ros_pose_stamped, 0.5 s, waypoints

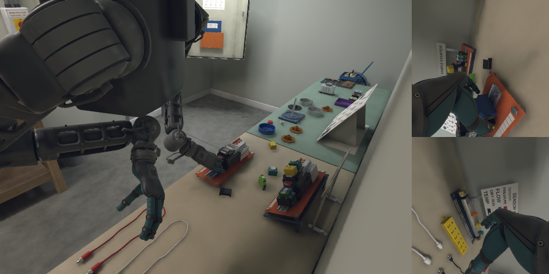R 34 -193 214, -34 -61 -72, 89 -45 -4, 96, tips 15 -12 123, 21 106 124, 4 106 125, -13 107 122. L 141 270 48, 30 64 -71, -90 43 1, 49, tips 15 -3 124, 15 -91 125, 6 -43 74, -10 -40 66. Base. Camera 284 -536 687, -19 84 -51, 97 24 2
right_pose: {position: {x: 0.0339, y: -0.1931, z: 0.2135}, orientation: {x: 0.783, y: 0.494, z: -0.330, w: 0.181}}
right_gripper: {position: 0.0960}
right_thumb: {thumb_x: 0.0150, thumb_y: -0.0121, thumb_z: 0.1230}
right_index: {index_x: 0.0211, index_y: 0.1057, index_z: 0.1242}
right_middle: {middle_x: 0.0040, middle_y: 0.1064, middle_z: 0.1253}
right_ring: {ring_x: -0.0125, ring_y: 0.1067, ring_z: 0.1216}
left_pose: {position: {x: 0.1406, y: 0.2701, z: 0.0477}, orientation: {x: -0.490, y: 0.784, z: 0.209, w: 0.319}}
left_gripper: {position: 0.0488}
left_thumb: {thumb_x: 0.0147, thumb_y: -0.0031, thumb_z: 0.1241}
left_index: {index_x: 0.0149, index_y: -0.0907, index_z: 0.1254}
left_middle: {middle_x: 0.0065, middle_y: -0.0433, middle_z: 0.0742}
left_ring: {ring_x: -0.0099, ring_y: -0.0400, ring_z: 0.0660}
base: {forward: 0.0000, left: 0.0000, turn_left: 0.000}

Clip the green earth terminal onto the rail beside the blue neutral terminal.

right_pose: {position: {x: 0.0338, y: -0.1930, z: 0.2135}, orientation: {x: 0.783, y: 0.494, z: -0.330, w: 0.181}}
right_thumb: {thumb_x: 0.0149, thumb_y: -0.0120, thumb_z: 0.1231}
right_index: {index_x: 0.0211, index_y: 0.1056, index_z: 0.1243}
right_ring: {ring_x: -0.0126, ring_y: 0.1067, ring_z: 0.1216}
left_pose: {position: {x: 0.1744, y: 0.2651, z: 0.1123}, orientation: {x: -0.431, y: 0.834, z: 0.165, w: 0.303}}
left_gripper: {position: 0.0487}
left_thumb: {thumb_x: 0.0148, thumb_y: -0.0028, thumb_z: 0.1241}
left_index: {index_x: 0.0148, index_y: -0.0905, index_z: 0.1255}
left_middle: {middle_x: 0.0065, middle_y: -0.0433, middle_z: 0.0743}
left_ring: {ring_x: -0.0099, ring_y: -0.0401, ring_z: 0.0654}
base: {forward: 0.0001, left: 0.0000, turn_left: 0.000}
